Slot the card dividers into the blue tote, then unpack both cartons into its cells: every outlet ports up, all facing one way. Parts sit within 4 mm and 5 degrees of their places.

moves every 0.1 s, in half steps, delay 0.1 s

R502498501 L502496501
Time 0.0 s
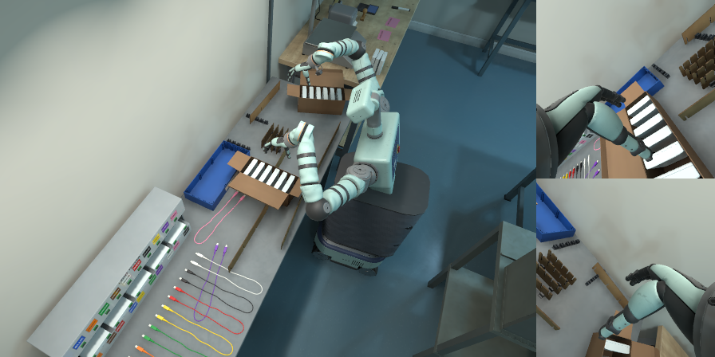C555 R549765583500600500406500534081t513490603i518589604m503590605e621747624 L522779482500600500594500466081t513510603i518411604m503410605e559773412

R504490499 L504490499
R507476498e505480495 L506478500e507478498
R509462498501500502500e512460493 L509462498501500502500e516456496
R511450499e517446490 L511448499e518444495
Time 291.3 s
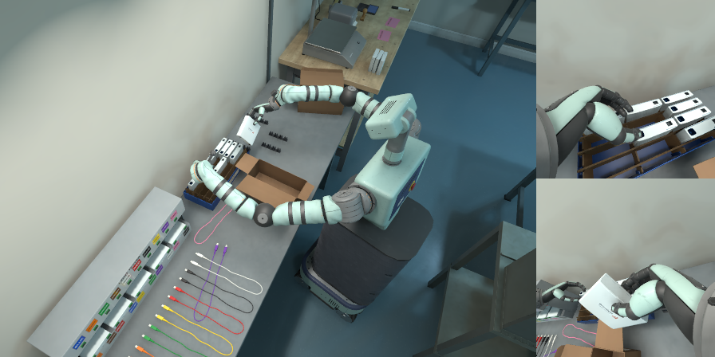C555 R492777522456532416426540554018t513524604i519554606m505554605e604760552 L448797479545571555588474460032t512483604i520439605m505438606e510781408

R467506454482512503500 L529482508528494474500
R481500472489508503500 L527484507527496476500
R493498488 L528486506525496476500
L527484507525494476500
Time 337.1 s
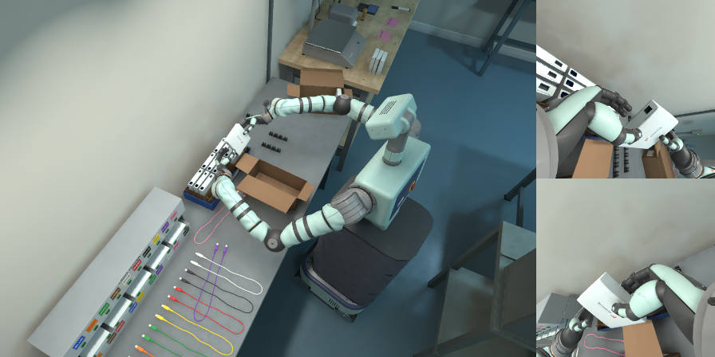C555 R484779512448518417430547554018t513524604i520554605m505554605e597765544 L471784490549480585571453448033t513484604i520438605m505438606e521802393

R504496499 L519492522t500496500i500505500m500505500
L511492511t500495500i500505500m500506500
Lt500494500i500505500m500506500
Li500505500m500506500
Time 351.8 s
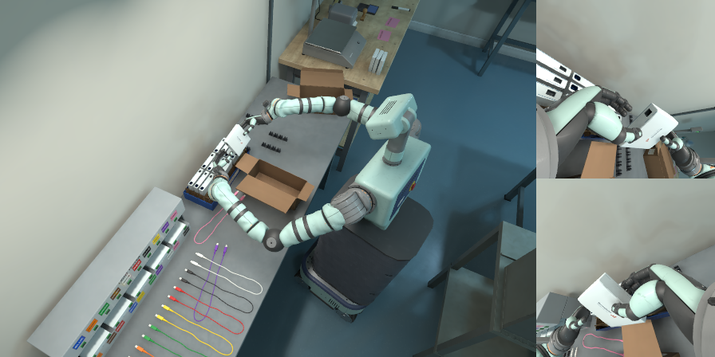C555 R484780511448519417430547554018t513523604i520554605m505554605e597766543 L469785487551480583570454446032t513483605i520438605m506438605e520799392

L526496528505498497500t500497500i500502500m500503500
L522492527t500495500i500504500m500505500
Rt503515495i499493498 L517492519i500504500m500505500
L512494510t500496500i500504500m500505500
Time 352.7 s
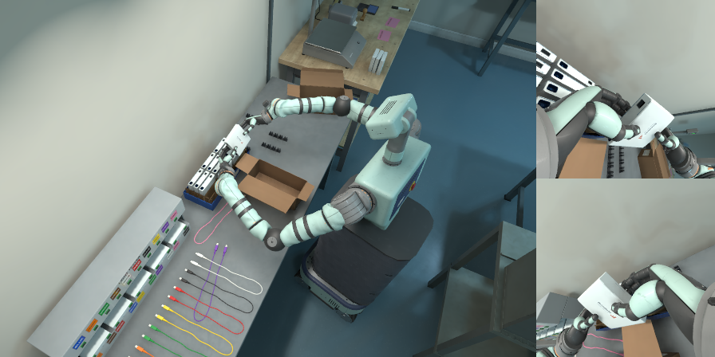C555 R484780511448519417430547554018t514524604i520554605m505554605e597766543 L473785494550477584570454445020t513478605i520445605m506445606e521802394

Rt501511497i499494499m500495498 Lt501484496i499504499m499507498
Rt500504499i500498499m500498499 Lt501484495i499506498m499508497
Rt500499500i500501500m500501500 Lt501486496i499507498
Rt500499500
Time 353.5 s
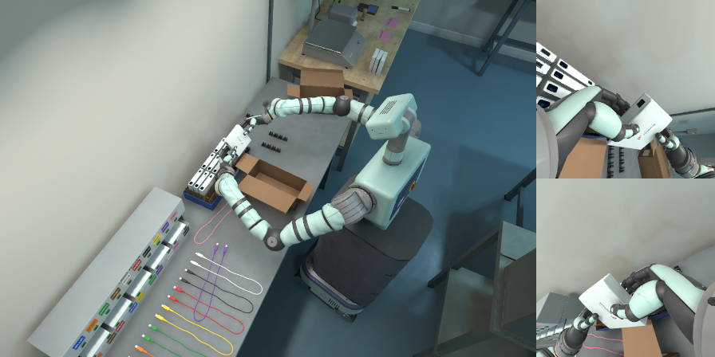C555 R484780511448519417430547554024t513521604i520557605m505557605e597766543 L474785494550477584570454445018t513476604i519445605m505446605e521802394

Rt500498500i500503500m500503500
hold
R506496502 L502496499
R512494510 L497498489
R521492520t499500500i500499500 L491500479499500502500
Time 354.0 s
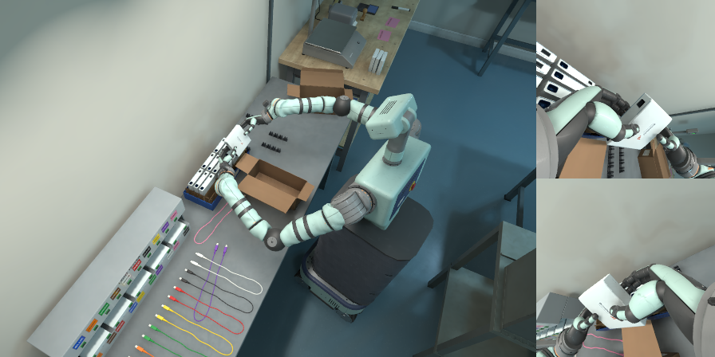C555 R484780512448519417430547554029t513519604i520560605m505560605e597766543 L473785493550477584570454445018t513476604i519445605m505446605e521802394

R538490533504498499500t500504500i500497500m500498500 L490496476494500507500
R556488546511496497500t499501500i500499500m500499500 L491488479488502513500
R575490550521494493500e556476559 L493482481482502520500
R591494548527490491500e566468562 L491478479479502523500
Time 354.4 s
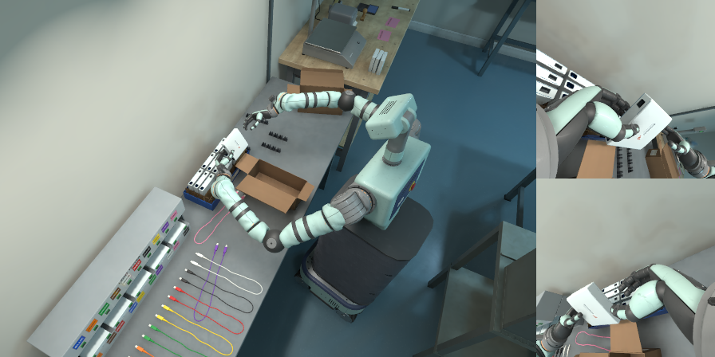C555 R493779520450525417430545556026t513520604i520559605m505559605e604765551 L470785488552486584573456448018t513476604i519445605m505446605e520799391

R595496545529488491500 L491478479477502525500t500486496i500507498
R595494545530488490500 L491476479474502526500
R595496545532488490500 L492478477474502528500
R594496545532488490500 L491480479476502529500
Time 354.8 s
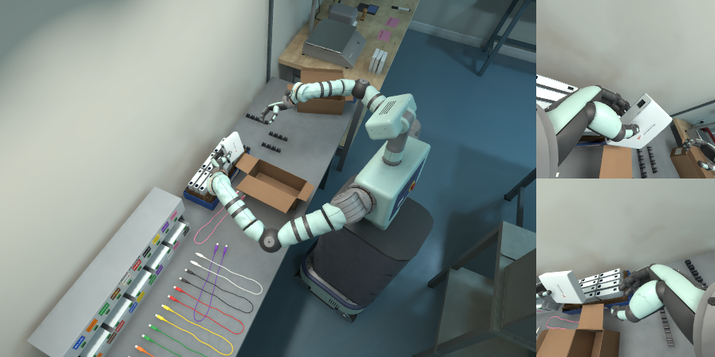C555 R513779531458546422429536560027t512520604i520559605m505559605e619758564 L468782484553512584580461454018t512476604i520445605m505446605e516790387

R594498545530488490500 L491482479476502529500
R594496545530488490500 L493484479474504526500
R593496546532488488500 L491486479474502526500
R594498545530488488500 L491490481476502529500
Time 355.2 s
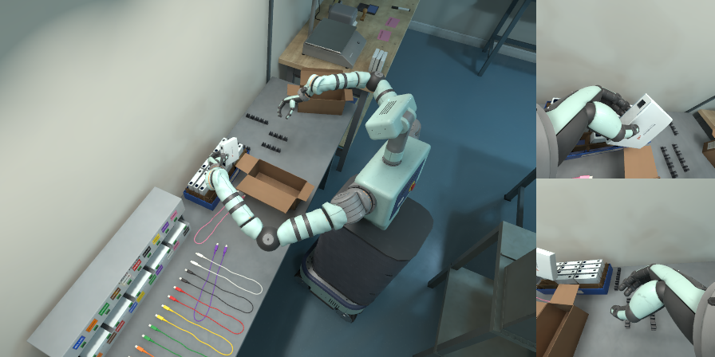C555 R533780541467566432426527562027t512520604i520559605m505559605e636752571 L465780479550538578586470459018t512476604i520445605m505446605e514781385

R594498545530488490500 L493490481476502529500
R594498545532488490500 L493492479474502526500
R594498545532488490500 L493490479474502526500
R594498545530490490500 L493492479474502526500
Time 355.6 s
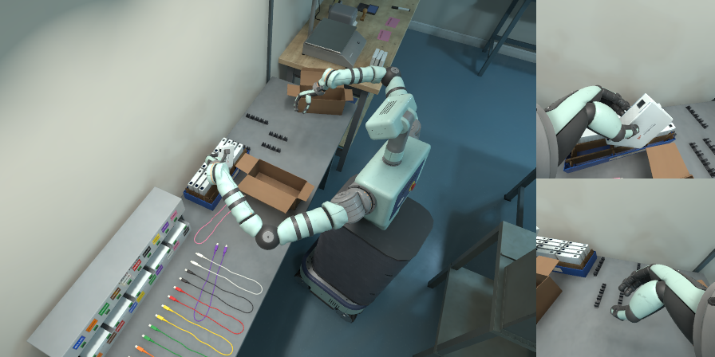C555 R553781552477582447423518561027t512520604i520559605m505559605e653747573 L462780474541562567591481463018t512476604i520445605m505446605e513774383

R594498545530490488500 L493494481476504529500
R594498545530488488500 L493496481476504529500
R594498545530488490500 L493498479474502526500
R592500542530490490500 L493500479474502526500
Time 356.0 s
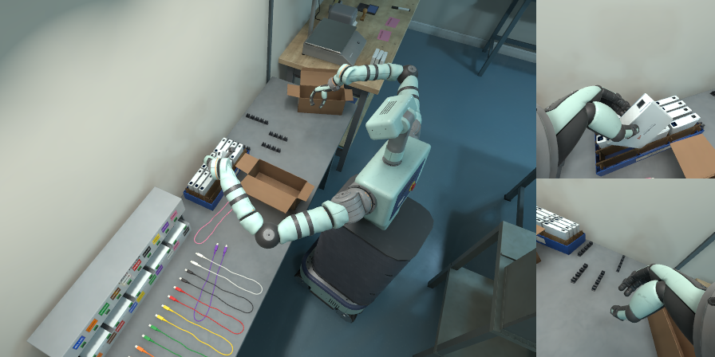C555 R573781563487593466419510558027t512520604i520559605m505559605e670743572 L460780470527581552593493463018t512476604i520445605m505446605e512769382

R592500542532490488500 L493502479476502529500
R592500542532490490500 L493504481476502529500
R583498537527490491500 L493506479474502526500
R572500532524492490500 L495506480474502526500
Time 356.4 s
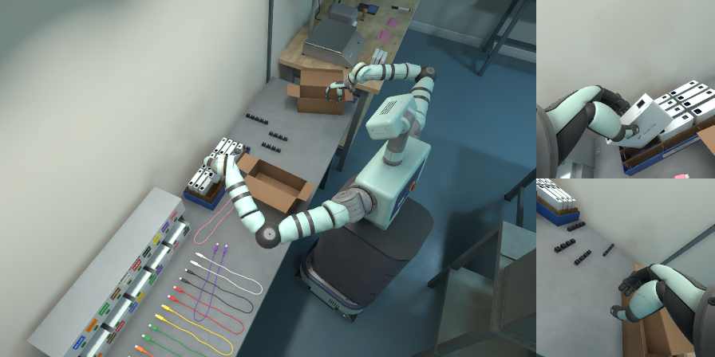C555 R593782573495599488415502553027t512520604i520559605m505559605e688739565 L457782465509593535592505462018t512476604i520445605m505446605e513766381

R551500525517494492500 L494506484477502525500
R531498515509496496500 L494506486480502521500
R517498507505498497500 L495504488486502515500
L498502491491502510500
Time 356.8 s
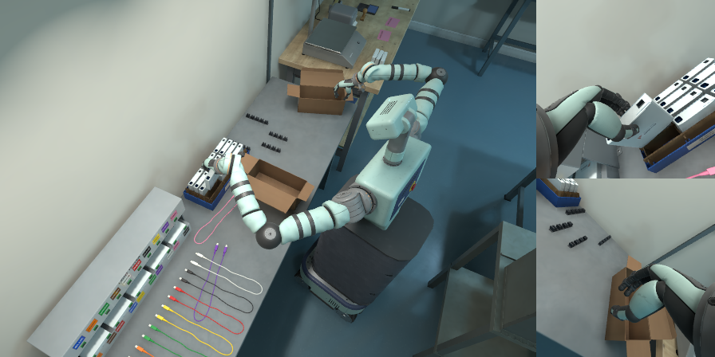C555 R603783578500600499413500550027t512520604i520559605m505559605e697736559 L455784461493598519590514459018t512476604i520445605m505446605e513765380

L501500496496500505500
hold
hold
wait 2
R501498498 L501498496
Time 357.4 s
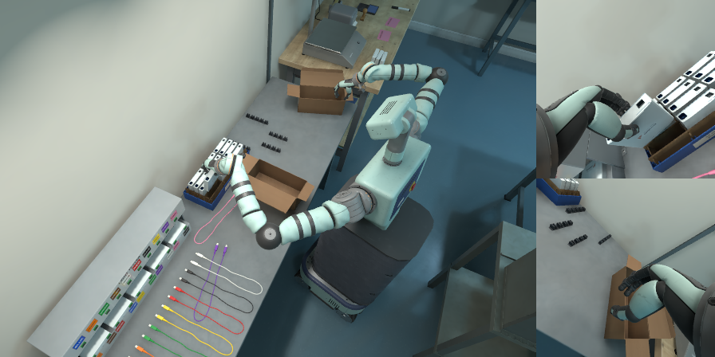C555 R603783578500600500413500550027t512520604i520559605m505559605e697736559 L455784460490598516590516458018t512476604i520445605m505446605e513765379

R499498498
hold
hold
hold
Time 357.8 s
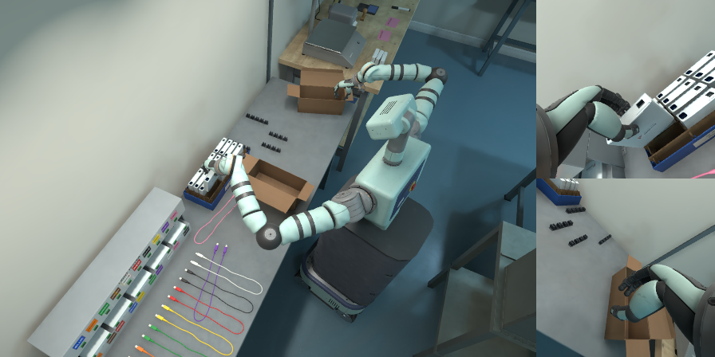C555 R602783578500600500413500550027t512520604i520559605m505559605e697736559 L455785460490598516590516458018t512476604i520445605m505446605e513765379

L502502501500502500500
L499508502499504498500
L499516502
L499524502
L501530502
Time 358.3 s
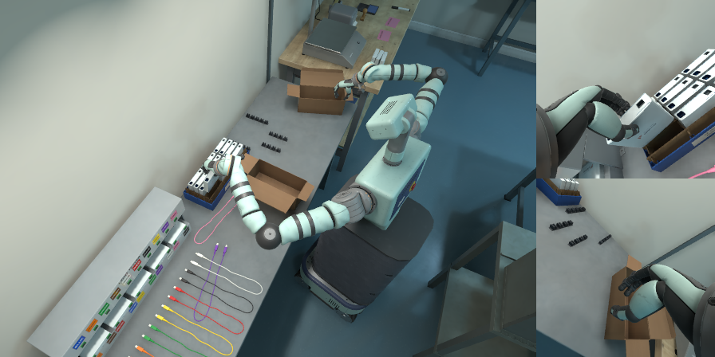C555 R602783578500600500413500550027t512520604i520559605m505559605e697736559 L454786460492598516589514457018t512476604i520445605m505446605e513766380

L501530502
L501526502
L502520501
L505516495
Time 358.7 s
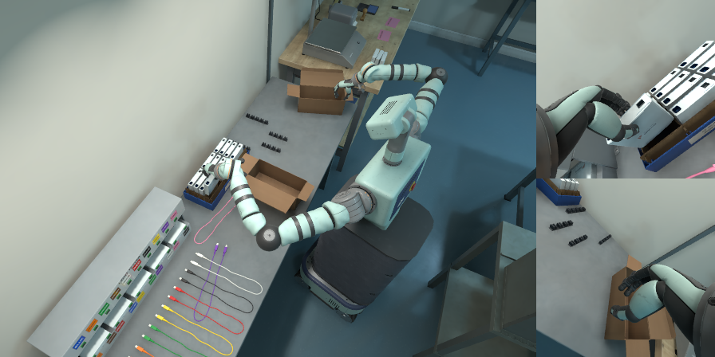C555 R602783578500600500413500550027t512520604i520559605m505559605e697736559 L454794461492598516589514457018t512476604i520445605m505446605e513770380

L507514489
L498510493497500495500t502486496m500507498
L490508499492500490500
R502498501 L489508511486502490500
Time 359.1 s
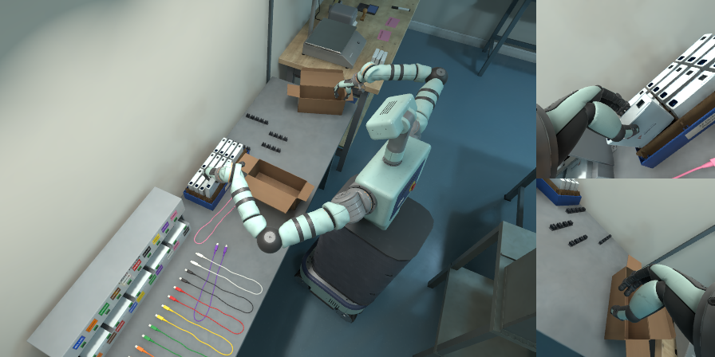C555 R602783578500600500413500550027t512520604i520559605m505559605e697736559 L454798460493599515589513457018t512476604i520445605m505446605e514771379

L495510519481502493500
L498504514487500496500
L501498504
hold
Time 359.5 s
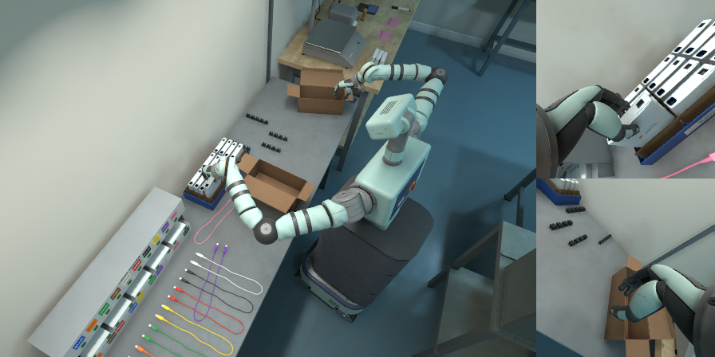C555 R602783578500600500413500550027t512520604i520559605m505559605e697736559 L452800463500600504589502455018t513476604i520445605m505446605e511771387

hold
hold
hold
L501508502498502499500
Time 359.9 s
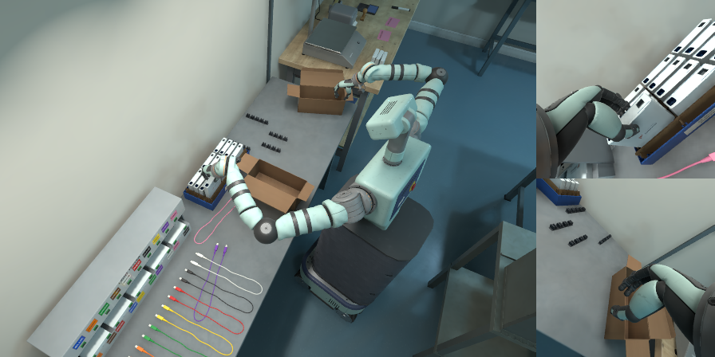C555 R603783578500600500413500550027t512520604i520559605m505559605e697736559 L453800463499600504589502455018t513476604i520445605m505446605e511771387

L501518502494502500500
L499526502492502500500
L501530504492502500500
L501526502494502500500
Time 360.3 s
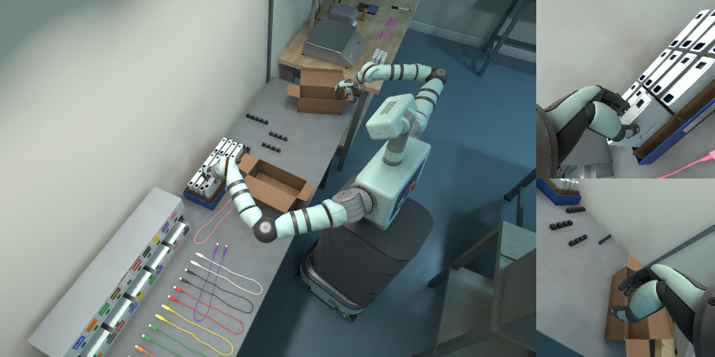C555 R602783578500600500413500550027t512520604i520559605m505559605e697736559 L452805463500600500589500454018t513476604i520445605m505446605e511773389

L501518498t501490497i499506498m500506498
L502508499t500496499i500502499m500502499
Lt500501500i500499500m500499500
Lt500501500i500498500m500498500
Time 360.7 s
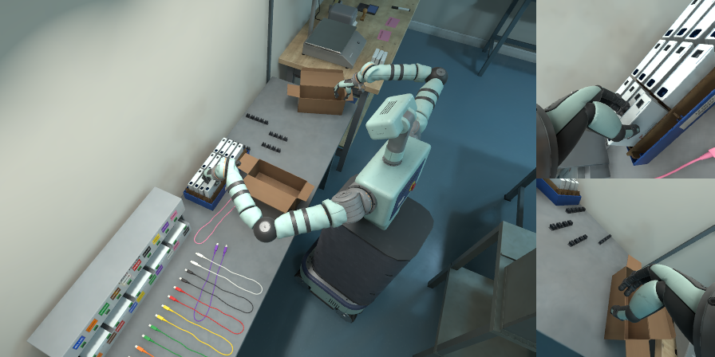C555 R602783578500600500413500550027t512520604i520559605m505559605e697736559 L452809464500600497588499453018t513477604i520445605m505446605e511775390

Lt500501500i500498500m500497500
Lt500502500i500497500m500497500
Lt500505500i500494500m500493500
Li500494500m500493500
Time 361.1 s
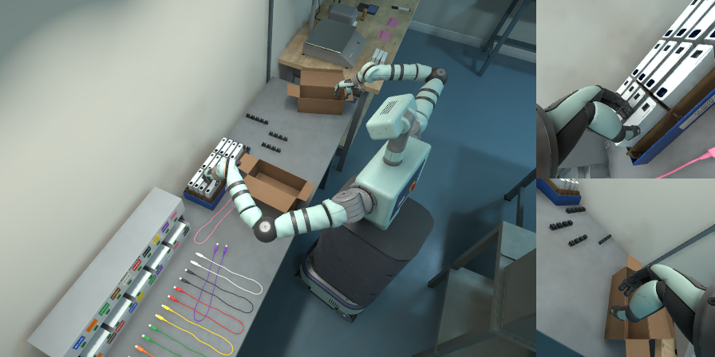C555 R602783578500600500413500550027t512520604i520559605m505559605e697736559 L452809464500600497588499453022t513478604i520443605m505444605e511775390

Li500494501m500493500
Li500495501m500494501
L501496498i500495501
L500488500i500495501
